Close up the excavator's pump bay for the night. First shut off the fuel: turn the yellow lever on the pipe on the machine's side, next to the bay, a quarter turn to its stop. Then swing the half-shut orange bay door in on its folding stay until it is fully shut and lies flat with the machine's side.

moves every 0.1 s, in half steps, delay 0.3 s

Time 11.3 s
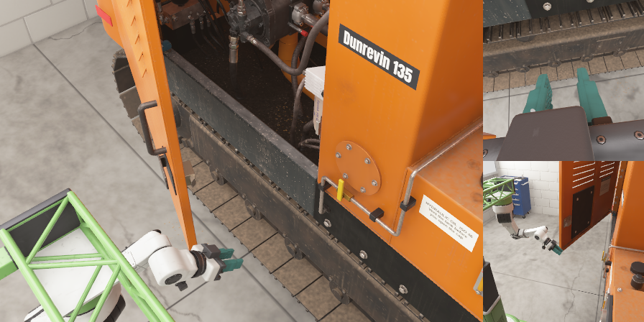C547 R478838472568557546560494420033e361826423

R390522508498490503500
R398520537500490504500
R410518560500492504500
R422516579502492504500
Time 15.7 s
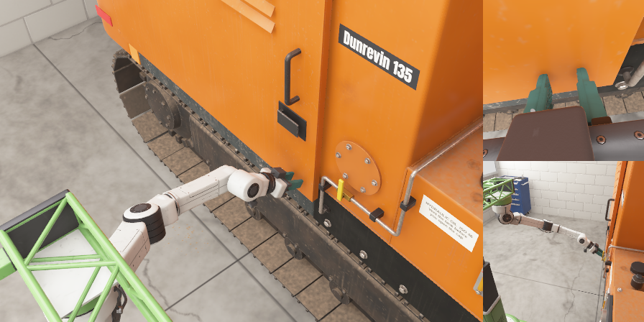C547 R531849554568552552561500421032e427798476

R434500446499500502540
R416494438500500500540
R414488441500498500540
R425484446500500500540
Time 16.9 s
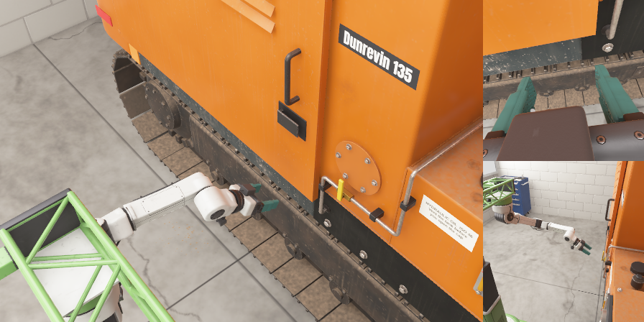C547 R508845536568551553562500421079e393804470

hold
hold
hold
hold
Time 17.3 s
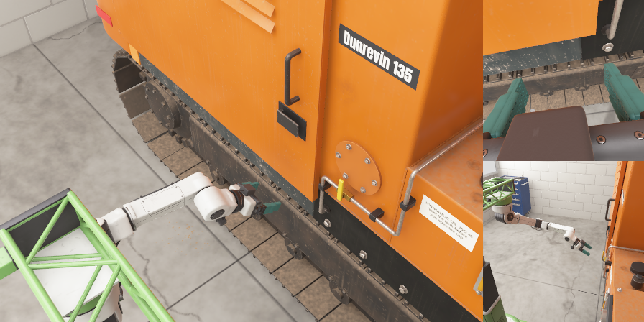C547 R508845536568551553562500421094e393804470

hold
hold
hold
hold
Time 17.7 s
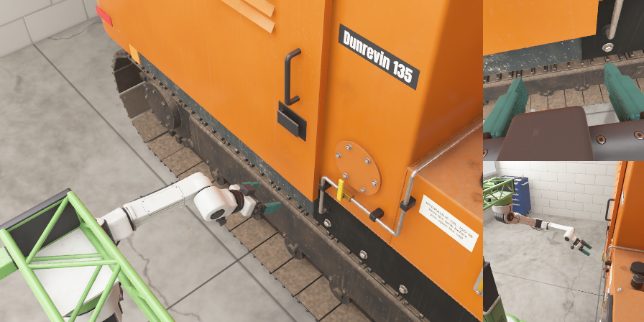C547 R508845536568551553562500421094e393804470

hold
hold
hold
hold
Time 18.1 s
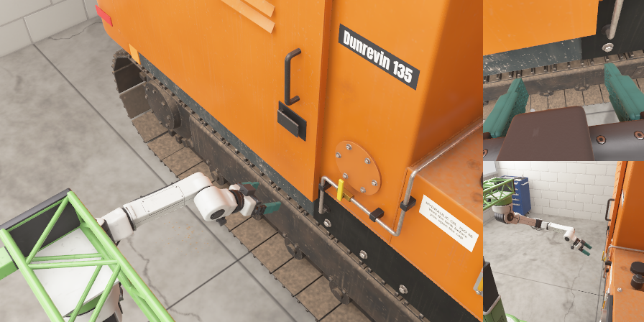C547 R508845536568551553562500421094e393804470

done
